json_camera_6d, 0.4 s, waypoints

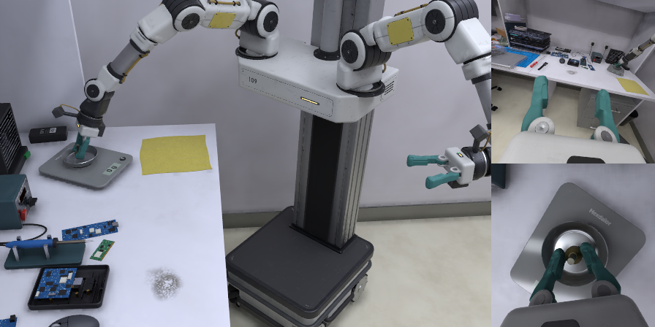R -471 -35 1502, -39 86 34, -45 -50 74, 23. L 352 15 1057, -98 14 -10, -16 -49 86, 72. Camera 862, 1 -83 -56
{"right": {"position": [-0.471, -0.035, 1.502], "rotation": [-0.801, -0.139, -0.582, -0.452, -0.498, 0.740], "gripper": 0.023}, "left": {"position": [0.352, 0.015, 1.057], "rotation": [-0.075, -0.862, -0.502, -0.158, -0.487, 0.859], "gripper": 0.072}}

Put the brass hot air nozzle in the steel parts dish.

{"right": {"position": [-0.471, -0.029, 1.507], "rotation": [-0.800, -0.139, -0.583, -0.453, -0.497, 0.740], "gripper": 0.000}, "left": {"position": [0.352, 0.015, 1.057], "rotation": [-0.074, -0.863, -0.501, -0.158, -0.485, 0.860], "gripper": 0.072}}
